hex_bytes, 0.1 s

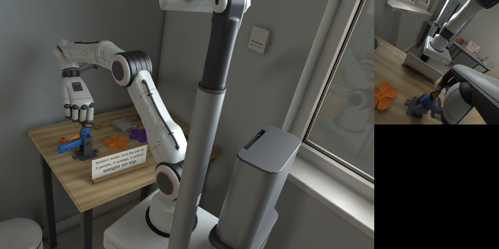R -311 707 1089, 0 100 0, 55 -1 -84, 0, tips 21 52 154, 26 81 156, 9 64 89, -15 61 80, -31 59 73. Base. Camera 859, 8 50 86, 99 -16 0

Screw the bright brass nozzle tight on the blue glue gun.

800800800800800800FFF7DC78C8277EA867834800800800800800800800800800800800800
